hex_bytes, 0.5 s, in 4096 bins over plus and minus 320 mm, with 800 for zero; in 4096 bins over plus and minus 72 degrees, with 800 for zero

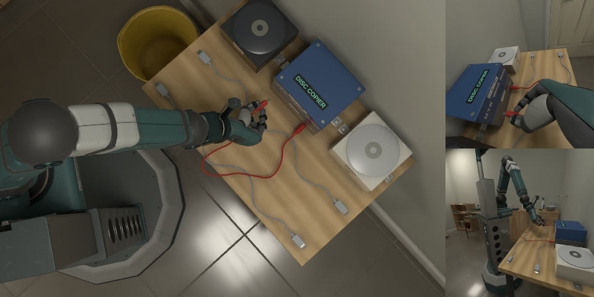R 90 1272 212, 38 60 70, 55 47 -69, 1, tips 17 36 124, 17 58 125, 7 45 63. Base. Camera 1373, 1 100 10, 100 -1 0

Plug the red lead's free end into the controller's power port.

84580E88C8167F2800FFF800800800800800800800800800800800800
